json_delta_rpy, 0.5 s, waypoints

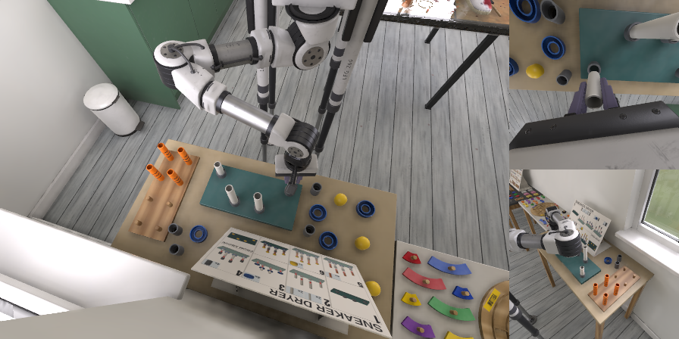R 556 20 139, 0 0 -100, 18 -98 0, 24. Base. Camera 853 -4 815, -41 -13 -90, -19 98 -6

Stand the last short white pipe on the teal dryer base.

{"arm": {"position": {"x": -1.0, "y": -0.6, "z": -46.6}, "rotation": {"roll": 0.0, "pitch": -0.1, "yaw": 0.0}, "grip": 0.09}, "base": {"forward": 0.1, "left": 0.0, "turn_left": 0.0}}
